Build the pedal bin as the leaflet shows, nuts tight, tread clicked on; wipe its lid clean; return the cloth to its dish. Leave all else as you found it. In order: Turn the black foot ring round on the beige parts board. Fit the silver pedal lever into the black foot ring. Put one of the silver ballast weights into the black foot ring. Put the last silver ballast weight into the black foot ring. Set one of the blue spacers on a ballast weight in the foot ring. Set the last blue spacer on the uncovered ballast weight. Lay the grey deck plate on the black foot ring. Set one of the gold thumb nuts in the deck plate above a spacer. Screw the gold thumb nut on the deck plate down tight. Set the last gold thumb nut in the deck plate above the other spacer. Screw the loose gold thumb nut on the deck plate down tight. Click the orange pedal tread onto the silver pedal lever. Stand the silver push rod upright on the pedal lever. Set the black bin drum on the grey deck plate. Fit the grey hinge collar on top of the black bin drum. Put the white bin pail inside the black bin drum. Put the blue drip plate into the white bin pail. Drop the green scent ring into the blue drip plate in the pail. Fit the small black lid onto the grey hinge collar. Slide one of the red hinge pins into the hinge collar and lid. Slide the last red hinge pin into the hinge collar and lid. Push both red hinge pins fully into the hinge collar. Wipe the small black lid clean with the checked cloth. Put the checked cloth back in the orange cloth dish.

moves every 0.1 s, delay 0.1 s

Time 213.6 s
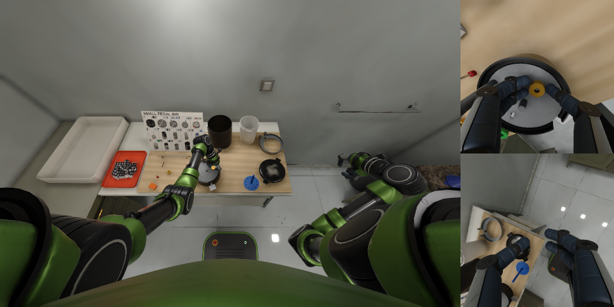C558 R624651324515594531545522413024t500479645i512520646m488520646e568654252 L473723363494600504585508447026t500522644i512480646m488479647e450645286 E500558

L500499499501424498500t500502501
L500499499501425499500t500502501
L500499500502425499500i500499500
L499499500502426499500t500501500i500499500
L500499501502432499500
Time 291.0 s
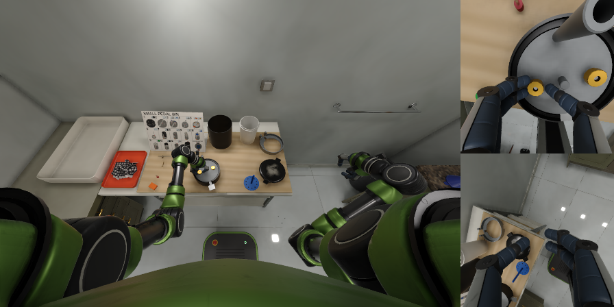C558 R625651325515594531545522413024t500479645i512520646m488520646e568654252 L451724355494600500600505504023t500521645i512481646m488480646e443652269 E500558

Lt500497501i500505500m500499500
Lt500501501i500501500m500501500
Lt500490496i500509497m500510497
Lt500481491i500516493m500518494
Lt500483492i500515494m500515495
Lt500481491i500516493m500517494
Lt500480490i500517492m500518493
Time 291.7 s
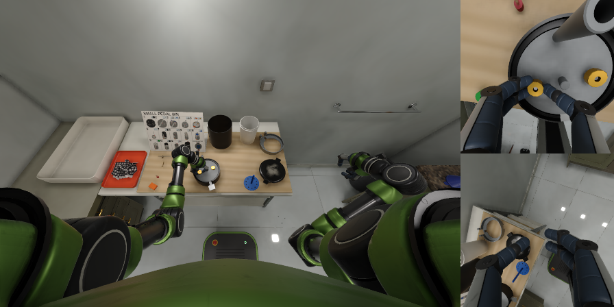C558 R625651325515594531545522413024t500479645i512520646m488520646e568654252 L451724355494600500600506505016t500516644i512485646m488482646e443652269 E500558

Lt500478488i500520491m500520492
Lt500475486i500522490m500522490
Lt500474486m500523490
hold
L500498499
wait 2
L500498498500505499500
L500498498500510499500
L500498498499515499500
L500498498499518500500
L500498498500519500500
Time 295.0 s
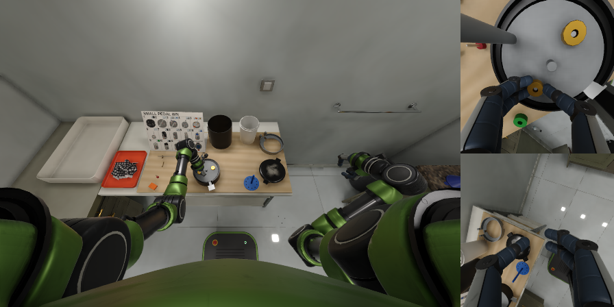C558 R625651324515594531545522413024t500479645i512520646m488520646e568654252 L451724354496600504572505431016t500516644i512484646m488482646e444648279 E500558

L500498499500466500500t500502500i500497500m500497500
L500498499500461500500t500503500i500496500m500497500
L500500500500456500500m500497500
L500500500500455499500i500496500m500499500
L500500500501466499500t500502501i500497500m500499500
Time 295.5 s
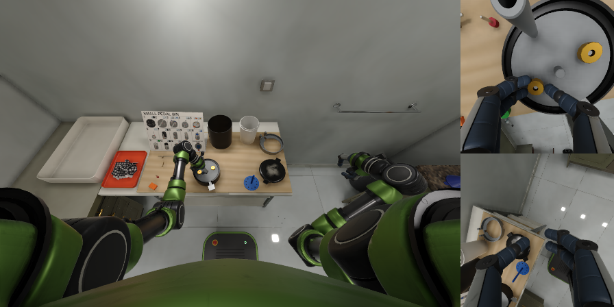C558 R625651325515594531545522413024t500479645i512520646m488520646e568654252 L451723355494600502594506468024t500521644i512480646m488478646e443650274 E500558

L500500499501480499500t500503501i500497500
Lm500499500
hold
hold
Lt500501500
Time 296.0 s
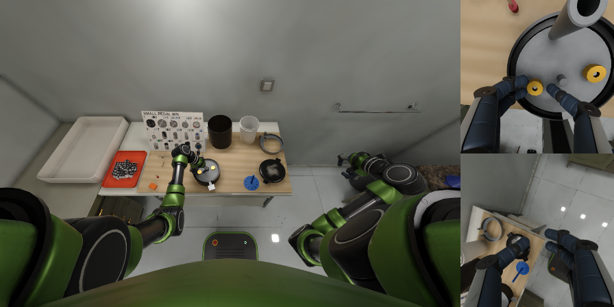C558 R625651325515594531545522413024t500479645i512520646m488520646e568654252 L451723355495600500600505497030t500524645i512477646m488477646e443652270 E500558

hold
hold
hold
L499500499
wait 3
Lt500496500i500504500m500504500
L499500499499500501500m500505500
Lt500496500i500504500
Lt500496500i500504500m500505500
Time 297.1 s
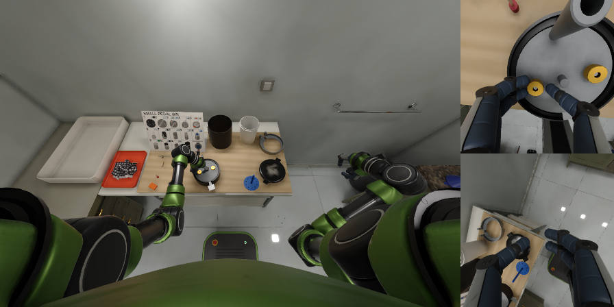C558 R625651325515594531545522413024t500479645i512520646m488520646e568654252 L451724355495600500600505497025t500521645i512479646m488480646e443652270 E500558

L499500499500500500500t500496500i500504500m500505500
Lt500496500i500504500m500502500
Lt500501500i500505500m500499500
Lt500489496i500508497m500509497
Lt500478490i500516494m500518493
Lt500476488i500517492m500520492
Lt500479490i500515493m500517493
Li500515494m500518493
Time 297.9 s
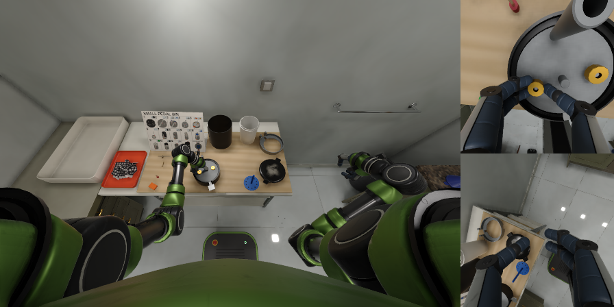C558 R625651325515594531545522413024t500479645i512520646m488520646e568654252 L451724355494600500600506497017t500517644i512484646m488483646e443652270 E500558

Lt500477489i500518493m500520492
Lt500474487i500520491m500523490
Lt500472485i500522490m500525489
L499498498500505499500
L499498498500510499500
L499498497500515499500
L499498498500518499500
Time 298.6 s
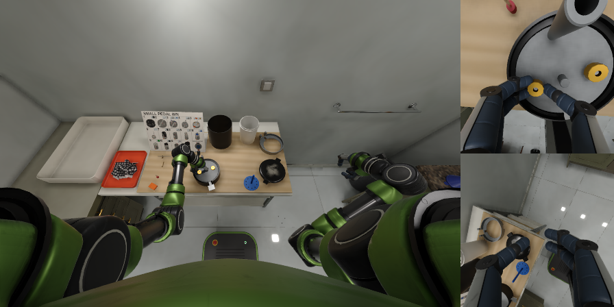C558 R625651324515594531545522413024t500479645i512520646m488520646e568654252 L451724355495600500600505492016t500517644i512484646m488483646e443652270 E500558

L499498498500520499500
L499498498500521499500
L499498498500522500500
L499499499500522500500
L500499499500522500500i500523489m500521490
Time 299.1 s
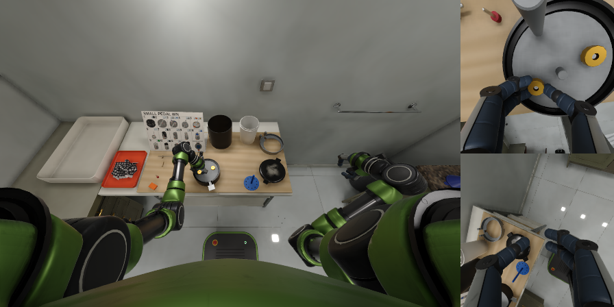C558 R625651324515594531545522413024t500479645i512520646m488520646e568654252 L451724354495600502594505466014t500516644i512484646m488486646e443651274 E500558

L500499500500521500500
L500499500501522500500
L500499500500521500500
L500499500500516499500
L500499500500510499500t500474487i500525489
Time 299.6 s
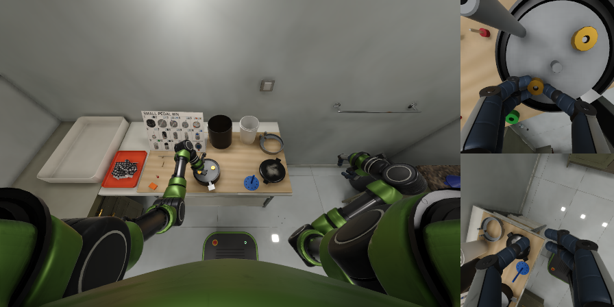C558 R625651325515594531545522413024t500479645i512520646m488520646e568655252 L451724354496600503581505442014t500516644i512483646m488486646e443649278 E500558

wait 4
Lt500486494i500513495m500510496
Lt500501500i500501500m500501500
Lt500502500i500499500m500499500
Lt500503500i500498500m500497500
Lt500503500i500497500m500496500
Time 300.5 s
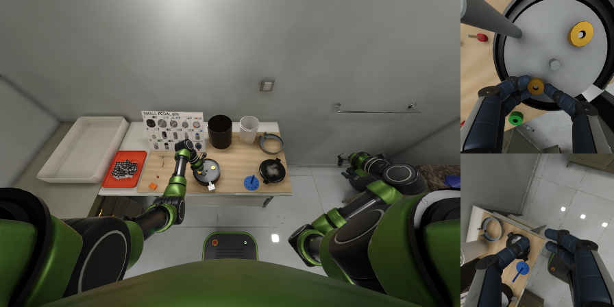C558 R625651325515594531545522413024t500479645i512520646m488520646e568655253 L451724354497600503578504437018t500518644i512481647m488486646e443649279 E500558

hold
Lt500501500m500497500
Lt500499500
Lt500499500
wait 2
L499499499500497501500t500503501i500498500m500495500
L499498500501493501500t500504501m500494500
